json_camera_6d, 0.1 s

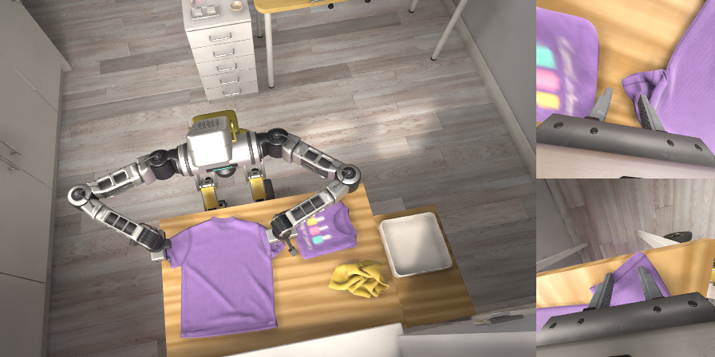R -408 294 1469, 5 41 91, -19 -89 41, 44. L 55 239 1431, 4 39 92, -97 25 -6, 45. Base. Camera 1459, -4 -40 -91
{"right": {"position": [-0.408, 0.294, 1.469], "rotation": [-0.981, 0.191, -0.035, -0.188, -0.894, 0.407], "gripper": 0.044}, "left": {"position": [0.055, 0.239, 1.431], "rotation": [0.249, 0.889, -0.385, -0.968, 0.245, -0.060], "gripper": 0.045}, "base": [0.000, 0.000, 0.000]}

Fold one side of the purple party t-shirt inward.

{"right": {"position": [-0.409, 0.294, 1.471], "rotation": [-0.981, 0.191, -0.036, -0.189, -0.895, 0.404], "gripper": 0.044}, "left": {"position": [0.055, 0.247, 1.433], "rotation": [0.103, 0.912, -0.398, -0.994, 0.109, -0.008], "gripper": 0.045}, "base": [0.000, 0.000, 0.000]}
